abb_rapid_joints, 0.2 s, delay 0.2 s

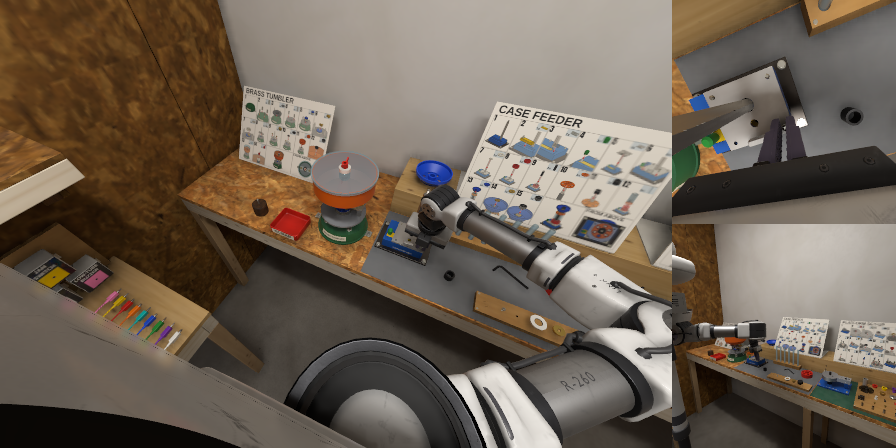R joints 61 91 -103 113 75 -73 66, 733 -54 59, 20 -5 -98, -20 -98 1, 8. Torso joints 662. Base. Camera 242 28 667, 60 24 -77, 37 -93 0
MoveAbsJ [61.0,91.1,-103.2,112.5,74.9,-72.7,66.2], vmax, fine, tool0;
g_MoveTo 7.9;
Set_torso [662.2];
Set_base [0.0,0.0,0.0];

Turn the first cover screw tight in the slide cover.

MoveAbsJ [61.5,90.6,-103.0,112.4,75.4,-72.2,61.0], vmax, fine, tool0;
g_MoveTo 12.9;
Set_torso [663.4];
Set_base [-0.1,-0.1,0.0];
